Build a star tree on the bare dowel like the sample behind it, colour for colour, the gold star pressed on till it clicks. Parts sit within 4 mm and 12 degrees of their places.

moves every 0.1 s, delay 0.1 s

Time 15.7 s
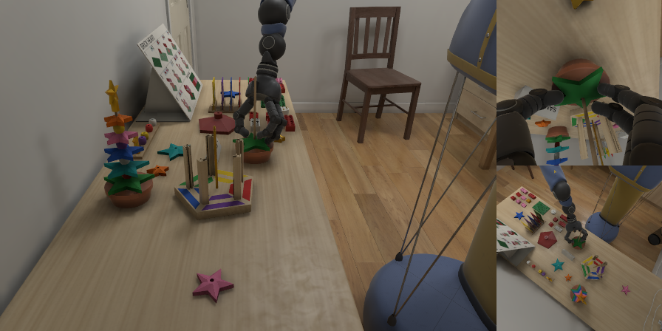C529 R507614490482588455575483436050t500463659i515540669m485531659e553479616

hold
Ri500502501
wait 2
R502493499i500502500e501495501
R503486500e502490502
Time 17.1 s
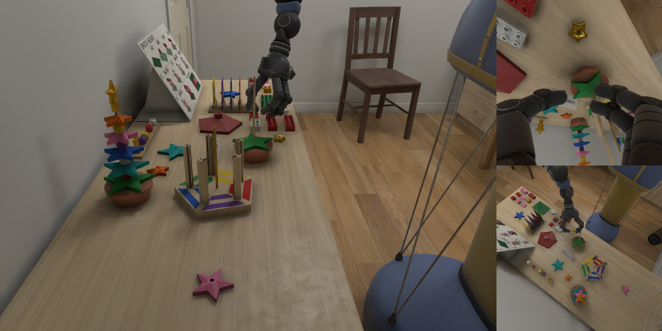C529 R510600508470588462554483418032t500472659i515528661m485526661e567470631

R476497518501518500500t500501499i500499499m500499499e500497500
R474498516500518500500t500506498i500496499m500497499e495498494
R473499513500519500500t500504499i500497499m500498499
R472500511500519500500
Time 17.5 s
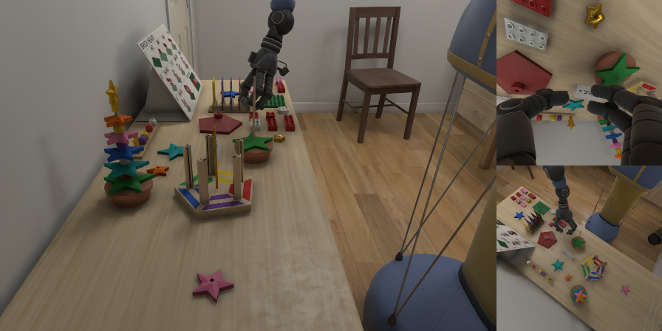C529 R498600516462588472529482406029t500474658i515527660m485524659e565469629

R471501509500518500500m500498500
R470501508501518500500t500501500i500499500e485501483
R470501507501519500500t500501500i500499500e483501480
R469501506500519500500t500499501i500499501m500502501e483501479
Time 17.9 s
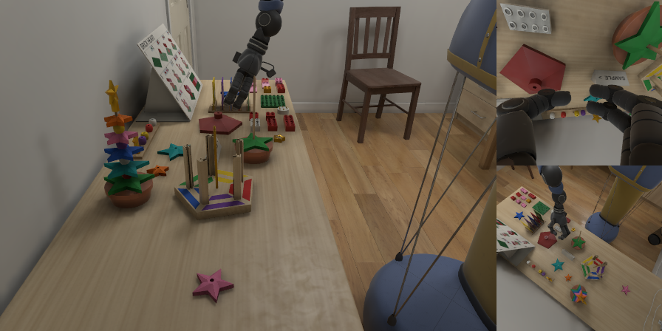C529 R485601521456588483501482402025t500476657i515525659m485522659e559470622

R470502506500519500500m500502501e483503478
R470501506500518500500
R469502504500518500500
R469502503500519500500
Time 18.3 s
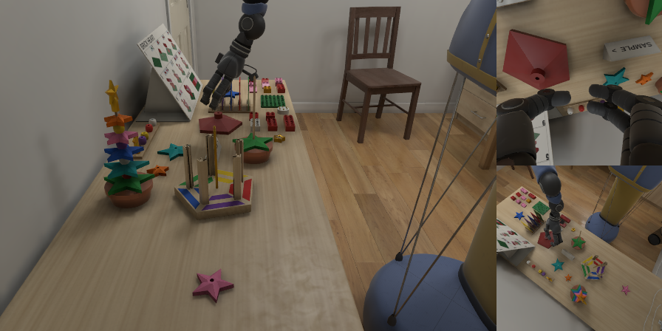C529 R470602525454589496473481406026t500475658i515524660m485524660e552472612

R469503502501519500500e480507469
R468502502501518500500e481508469
R469502502500518500500e482511470
R469503502500518501500e482513468
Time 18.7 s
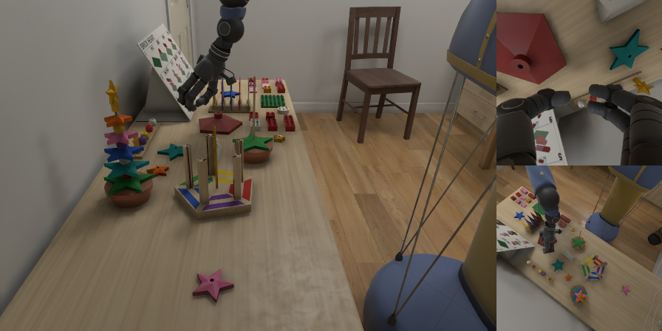C529 R458604526455589507450482415026t500475658i515524660m485524660e545474603

R469503501500518501500e482512465
R469503500500519500500
R467502500500519501500
R466504500500518501500
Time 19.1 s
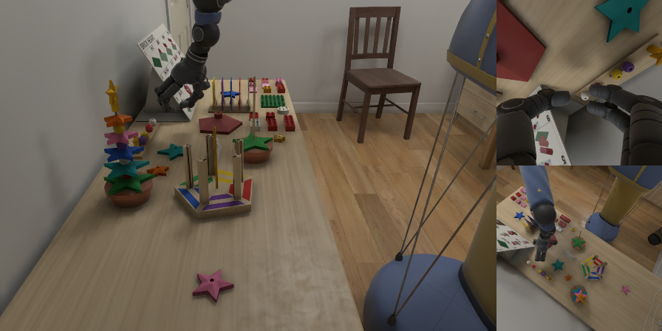C529 R442606527460589520426481436026t500475658i515524660m485524660e536480584

R462505500500516501500
R461505500501512501500
R469505499501507501500e490516459
R479505498501503501500
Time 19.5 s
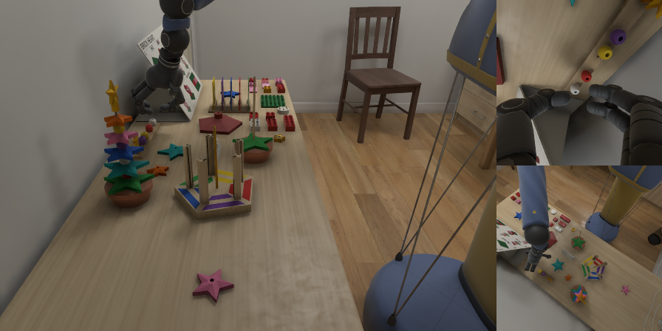C529 R425610528465589529413481454026t500475658i515524660m485524660e531488566

R490506499
R499509500
R500504500
R501501499
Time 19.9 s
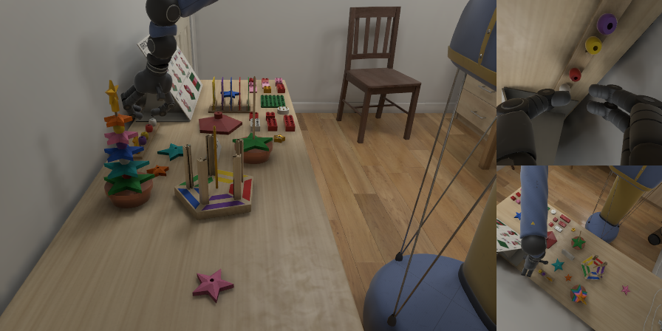C529 R421613528465589530413481455026t500475658i515524660m485524660e530491563

hold
R501498498500500500500
R501498499
R501500499
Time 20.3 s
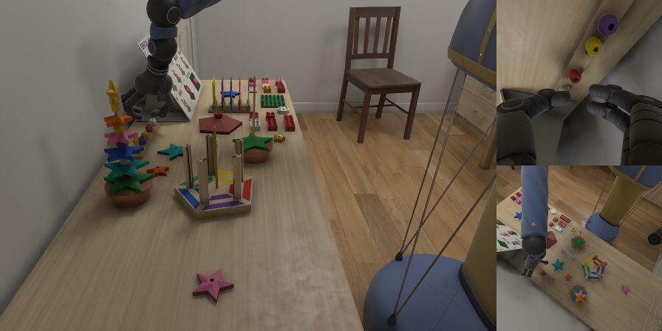C529 R421613528465589530413481455026t500475658i515524660m485524660e530491562

R502507500
R502514499499500500500
R501517499
R501516499t500504500i500496500m500496500
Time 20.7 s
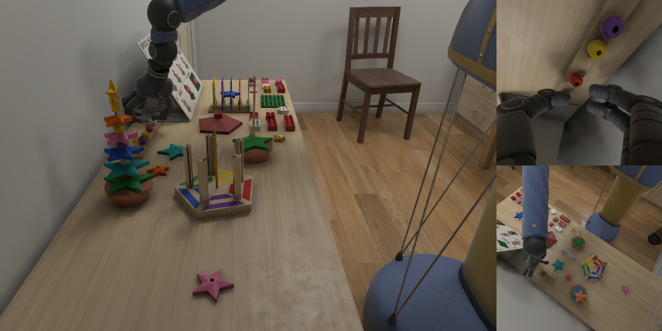C529 R421618528466589529413481455026t500475658i515524660m485524660e530495562

R502512499t500507500i500493500m500493500
R501507499t500502500i500499500m500499500
R500501500500500501500t500501500i500498500m500498500
Rt500497500i500501500m500495500
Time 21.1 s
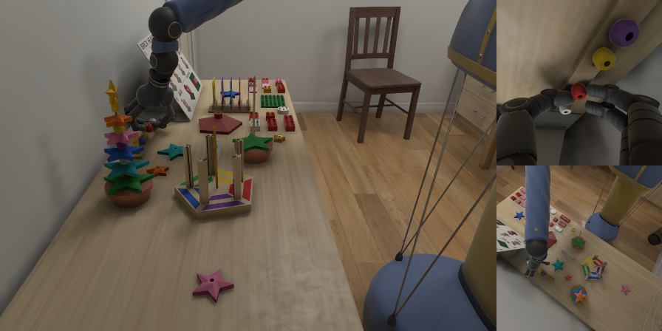C529 R421623528465589529413481455019t500479658i515520660m485520660e531498561

Rm500495500
R501499499m500495500
Rt500502500i500499500m500500499
Rt500505499i500497499m500500499
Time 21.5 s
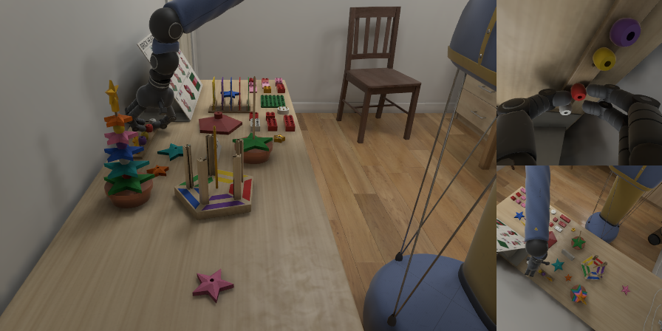C529 R421623528465589529413480455019t500476658i515521660m485515660e531498561

Rt500506500i500495500m500498500
Rt500500501i500495500
Rt500500499i500499500m500500501
Rt500502498i500498498m500500499
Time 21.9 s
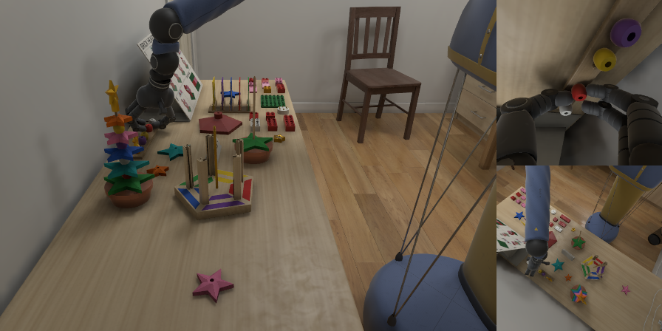C529 R421623528465589529413480455014t500479659i515518661m485514660e531498561

R501493499i500500498
R502484499t500503500i500498499m500499500
R505474498500499500500
R512466493500496500500
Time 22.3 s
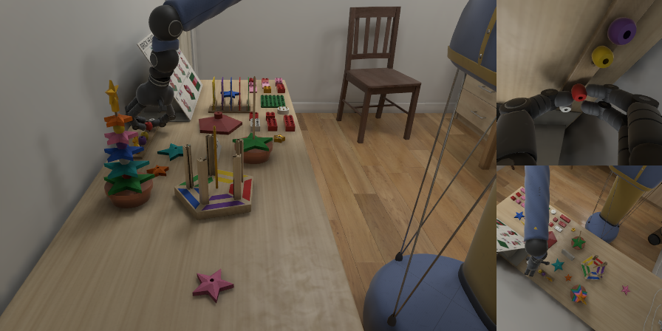C529 R421619528465589529413480455014t500480658i515519660m485514659e531494564

R521463489500492500500
R529463486500488500500
R534466484500484499500t500502499i500496499
R537470482500483499500m500499499e510474529
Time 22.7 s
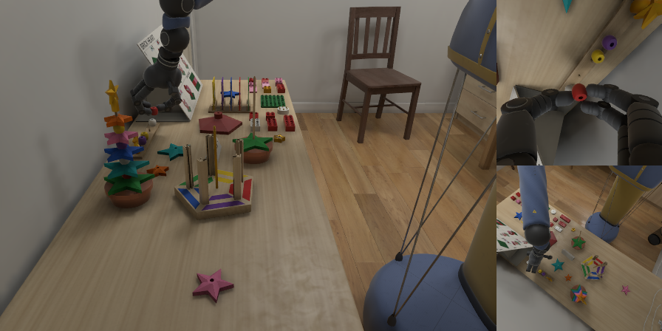C529 R431604523460589523421479443013t500481659i515519660m485514660e534482579

R538473481500482499500i500496498
R540474480500482499500t500503498
R540474480500482499500i500496498
R541477480500482499500t500504498i500495498m500499499e512482523
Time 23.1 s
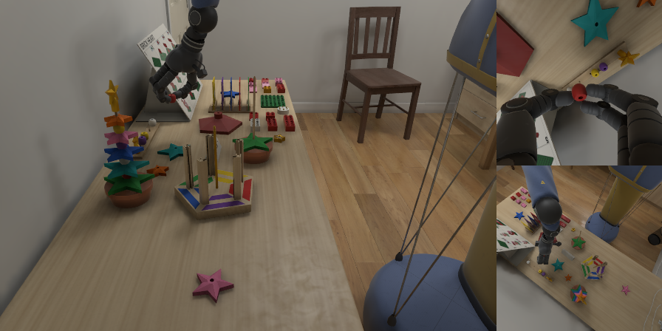C529 R448592515455589512439480423013t500481658i515519660m485513659e540471591

R540478481500482499500m500499500
R540477481500482499500
R541478481500482499500e513488521
R541476481500481499500e514487521
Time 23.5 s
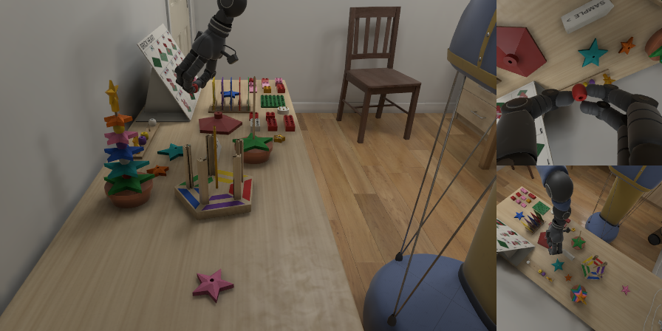C529 R465582507454589500462480410012t500481658i515519660m485512659e546463601

R541476480500481499500e514487520
R539476481500482499500e513488518
R539476480500482499500e512488515
R540477479500482499500e512489515
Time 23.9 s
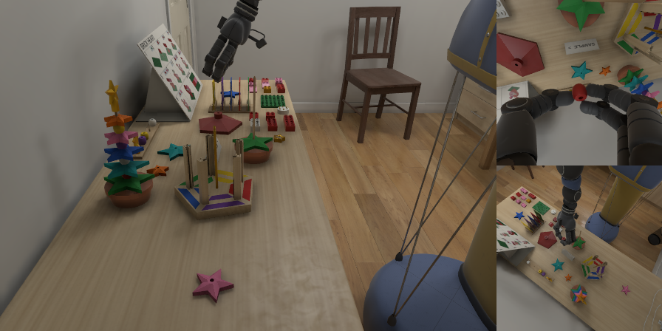C529 R483572499456589487489480403012t500481658i515519660m485512659e551456608

R540479479500484499500e510491512
R538481479500487499500e506491505
R532486481500492499500e502493500
R524492485500496499500e500496499
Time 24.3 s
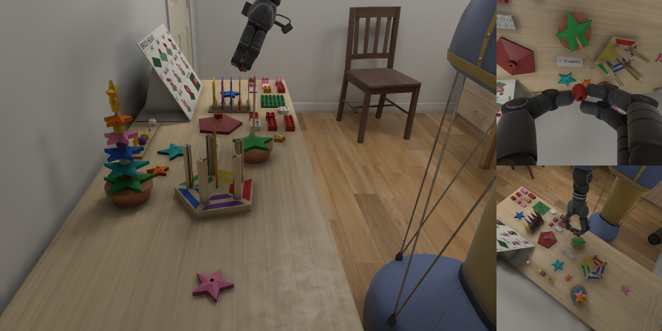C529 R499563490459589478510480402012t500481658i515519660m485512659e554451609

R514498490e499501500
R506504495e499505502
R502505498
R501502499
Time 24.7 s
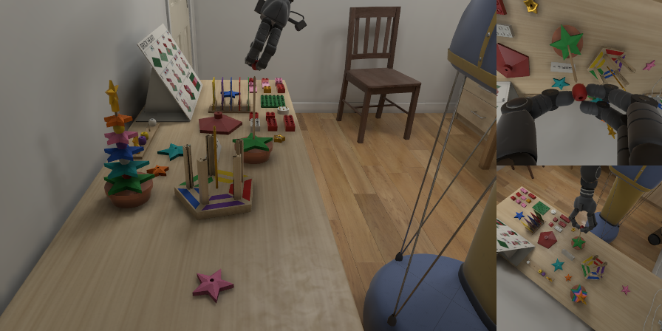C529 R505563487461589477511480403012t500481658i515519660m485512659e553452608

hold
hold
hold
hold
R498502499
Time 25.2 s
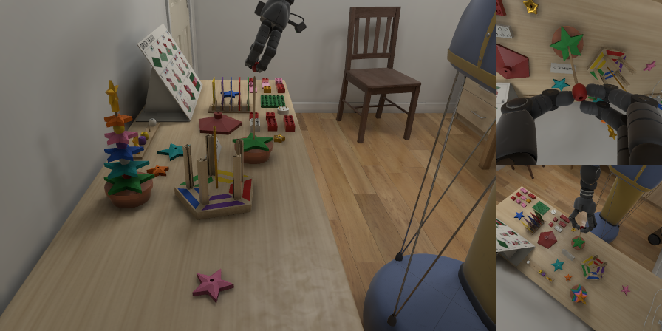C529 R505564487461589477511480403012t500481658i515519660m485512659e553452608

R497505499
R498508499
R500510499
R501514499
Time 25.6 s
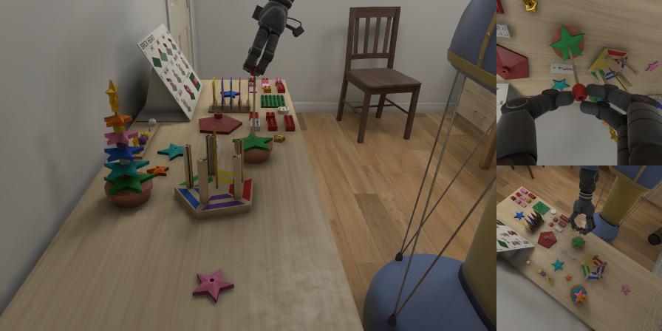C529 R503567487461589477511480403012t500481658i515519660m485512659e552455608

R501518498
R501523499e497517502
R501526499e497519502
R501528499e497522502
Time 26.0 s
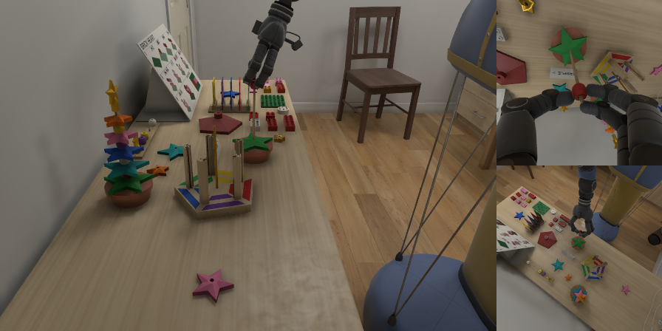C529 R503578487461589477512480403011t500481658i515519660m485512659e550461607

R501529499t500502499i500496498e497523502
R501528499e498523503
R501528499e498523502
R501528499e499522502
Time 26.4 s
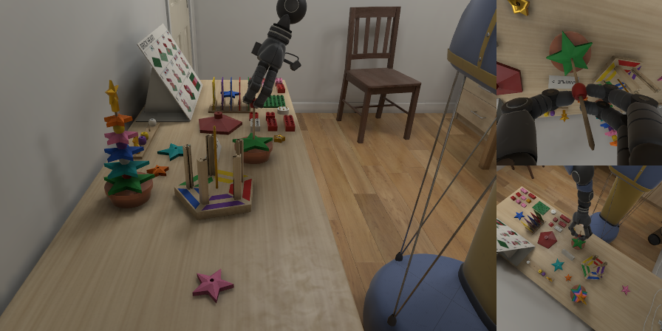C529 R503589487461589477512480403012t500481658i515519660m485512659e548468607

R501527499e499521501
R501528500e500523502
R500526499e499523501
R501525499e500521502
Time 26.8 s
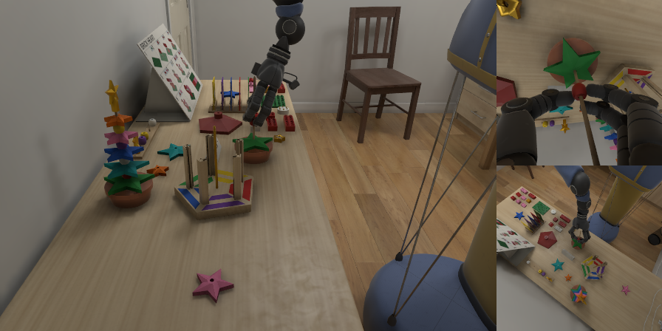C529 R503604487461589477512480403012t500481658i515519660m485512659e547480606

R501521499t500501500i500497499m500501501e500518501
R501514500e500512502
R502510500e501511503
R500501499e501505503
